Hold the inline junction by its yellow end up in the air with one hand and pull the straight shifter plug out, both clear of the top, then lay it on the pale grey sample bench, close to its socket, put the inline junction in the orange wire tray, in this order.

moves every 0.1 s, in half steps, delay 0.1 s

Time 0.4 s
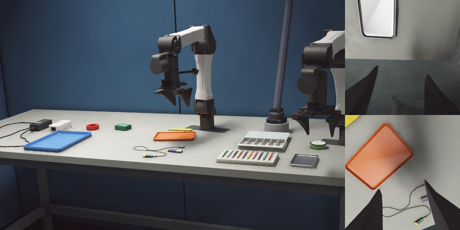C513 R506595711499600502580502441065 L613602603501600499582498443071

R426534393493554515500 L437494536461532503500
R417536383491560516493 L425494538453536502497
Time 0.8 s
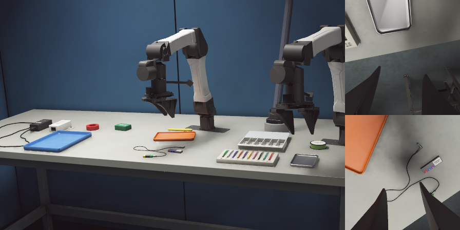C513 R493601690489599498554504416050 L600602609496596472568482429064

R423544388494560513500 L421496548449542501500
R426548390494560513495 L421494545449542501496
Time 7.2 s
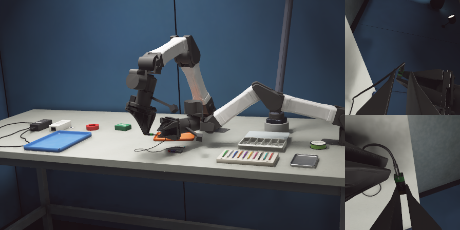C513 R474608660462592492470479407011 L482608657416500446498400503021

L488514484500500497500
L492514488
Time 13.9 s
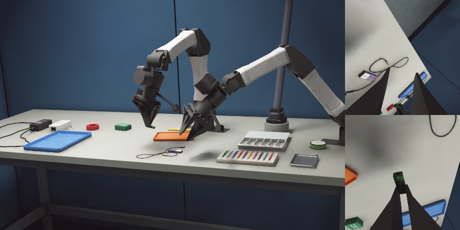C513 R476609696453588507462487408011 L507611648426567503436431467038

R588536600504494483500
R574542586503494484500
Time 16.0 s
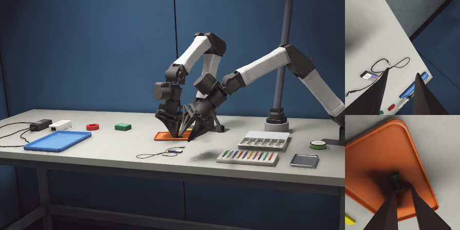C513 R499628723469595509467499405024 L507611648426568504435431468041

R489452501
R482430503497500503508
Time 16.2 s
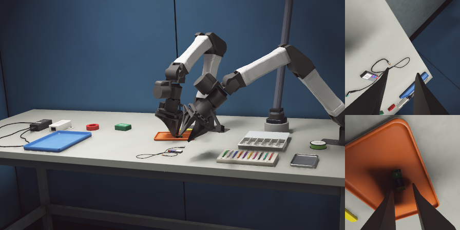C513 R499626723469595509467499406030 L507611648426568504435431468041

R477416509499500502500
R475414510
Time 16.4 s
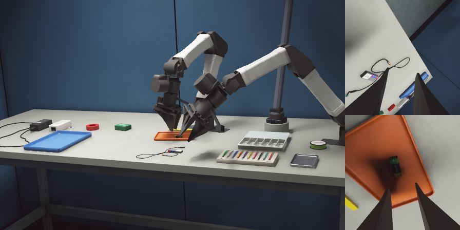C513 R497619724468594509467498406038 L507611648426568504435431468041

R479432509500500497500
R488454505
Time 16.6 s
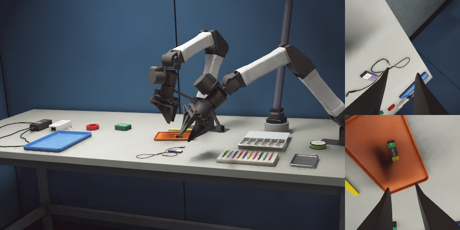C513 R495611725468594509467498406038 L507611648426568504435431468041

R495476503
R499490502501498498503
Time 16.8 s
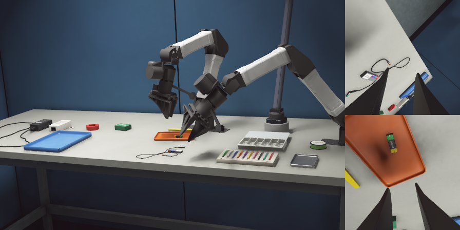C513 R494608725469594509467498406038 L507611648426568504435431468041

hold
hold
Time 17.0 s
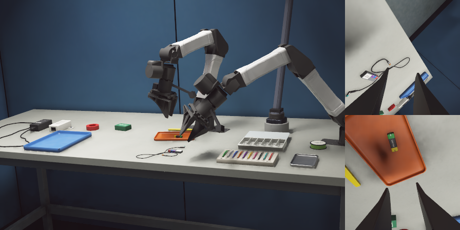C513 R494607726469595510467499405041 L507611648426568504435431468041

hold
hold
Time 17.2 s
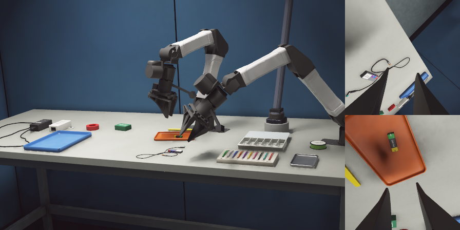C513 R494607726469595510467499406041 L507611648426568504435431468041

hold
hold
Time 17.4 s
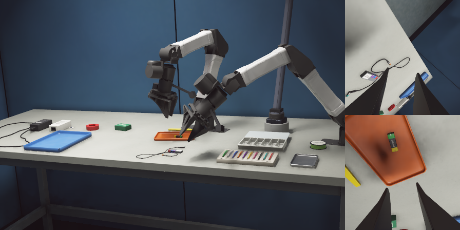C513 R494607726469595510467499406041 L507611648426568504435431468041

hold
hold
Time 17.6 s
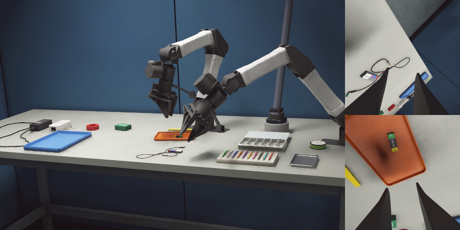C513 R494607726469595510467499406041 L507611648426568504435431468041

hold
hold
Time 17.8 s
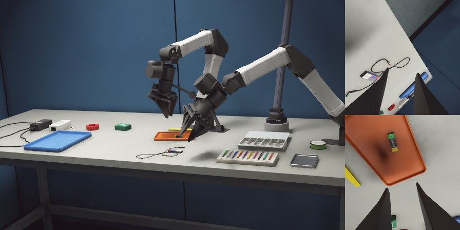C513 R494607726469595510467499406041 L507611648426568504435431468041

done
